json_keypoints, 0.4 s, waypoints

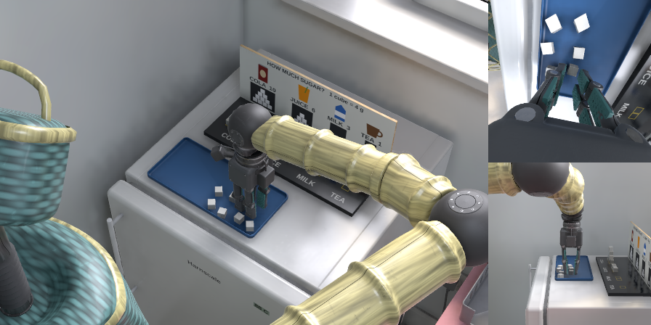R 637 46 886, 0 -1 -100, 100 -7 0, 24. Base. Camera -217 -559 2236, 53 38 -76, 59 -81 0
{"arm": {"points": [637.3, 47.0, 1005.8, 615.1, 47.8, 885.8, 658.7, 44.6, 885.7]}, "base": [0.0, 0.0, 0.000]}

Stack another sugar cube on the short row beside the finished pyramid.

{"arm": {"points": [637.2, 46.9, 999.8, 615.1, 47.8, 879.8, 658.7, 44.6, 879.7]}, "base": [0.2, 0.0, 0.001]}
